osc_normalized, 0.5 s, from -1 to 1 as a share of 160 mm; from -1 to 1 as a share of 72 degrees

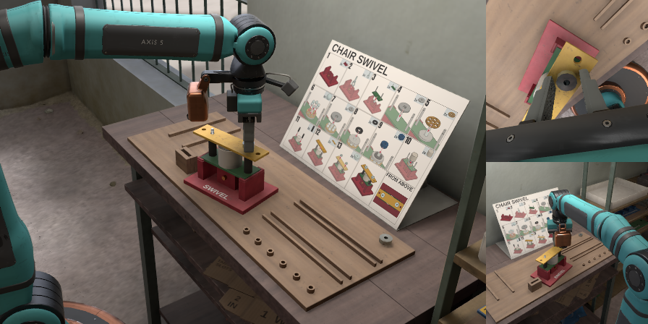R 523 -196 154, 0 0 -100, -65 -76 0, 33. Camera -212 -989 757, 57 63 -52, 74 -67 0

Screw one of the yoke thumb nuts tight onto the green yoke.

[0.001, 0.002, 0.001, -0.004, -0.003, -0.057, 0.67]
